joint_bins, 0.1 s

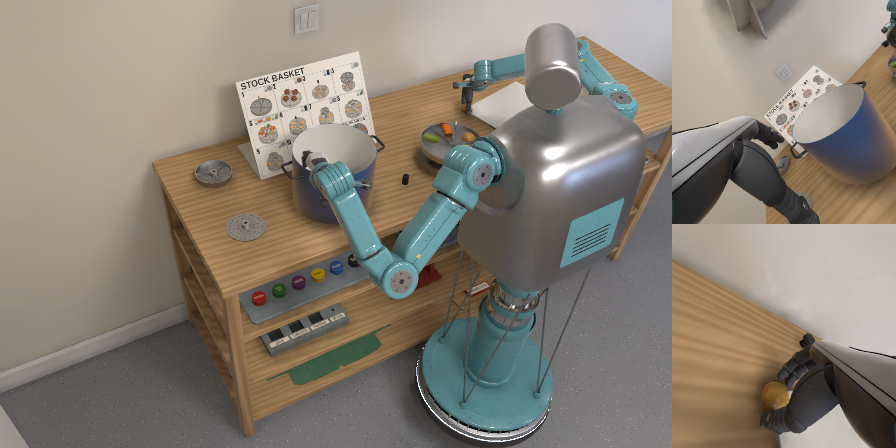R joints 97 31 -116 74 55 -60 95, 642 -277 864, 0 0 -100, 84 -55 0, 48, tips 15 13 125, 22 76 125, 4 77 125. L joints -12 44 81 122 90 -97 -18, 292 520 1092, 34 -6 -94, -92 16 -34, 96, tips 15 12 123, 21 -106 124, 4 -106 125. Torso joints 297. Base. Camera -748 1096 2128, 61 -37 -70, -50 -87 3

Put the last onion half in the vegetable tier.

128 128 128 128 128 128 128 135 128 130 128 128 128 128 128 128 128 128 128 128 128 128 128 128 255 128 128 128 128 128 128 128 128 128 128 128 128 128
